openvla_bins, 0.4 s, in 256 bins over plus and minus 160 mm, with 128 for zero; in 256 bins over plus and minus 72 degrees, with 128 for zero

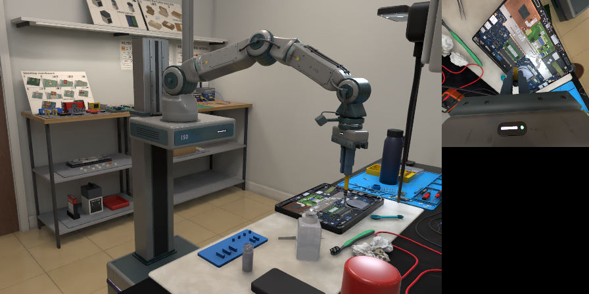R 359 66 967, -1 98 22, -19 -22 96, 10. Base. Camera 409, 2 -97 -23

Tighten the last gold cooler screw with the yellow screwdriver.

130 128 126 129 48 110 0 128 128 128
